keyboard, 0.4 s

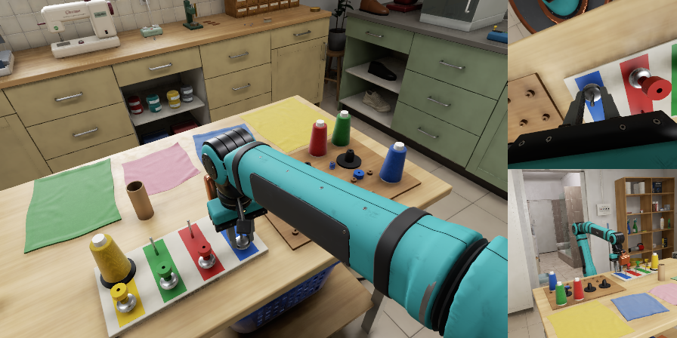R -57 537 427, 0 100 0, -91 0 -42, 29. Camera 579, -3 63 78, 100 6 0

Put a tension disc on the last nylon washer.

> d1 z13
